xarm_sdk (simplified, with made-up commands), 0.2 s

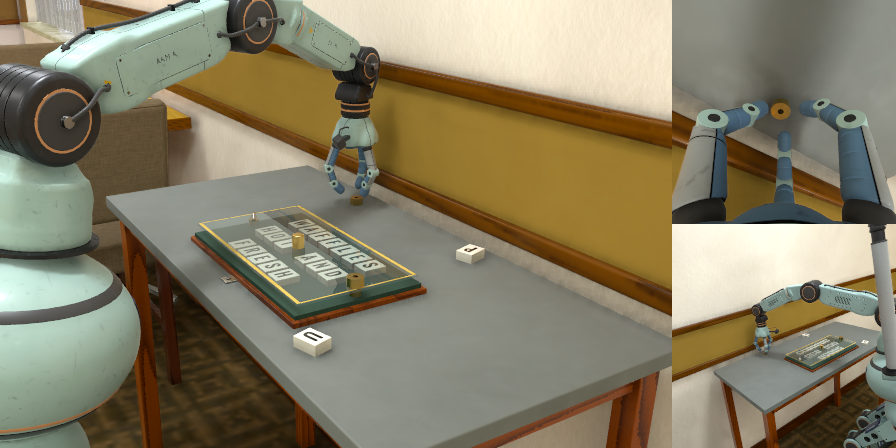R 656 98 38, 0 0 -100, 11 99 0, 42, tips 0 -29 146, 25 14 146, -24 15 147. Base. Camera -435 -941 498, 66 67 -34, 71 -71 0
arm.set_servo_cartesian([655.9, 98.0, 38.0, 179.8, 0.2, 173.4])
arm.set_gripper_position(250)
arm.move_thumb(0.0, -29.2, 146.4)
arm.move_index(25.0, 14.3, 146.5)
arm.move_middle(-24.5, 14.9, 146.5)
base.move(0.0, 0.0, 0.0)

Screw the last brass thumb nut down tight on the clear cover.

arm.set_servo_cartesian([657.3, 95.6, 31.0, 179.7, -0.3, 172.9])
arm.set_gripper_position(252)
arm.move_thumb(0.0, -29.7, 146.4)
arm.move_index(25.3, 13.9, 146.6)
arm.move_middle(-24.8, 15.0, 146.6)
base.move(0.0, 0.1, 0.0)
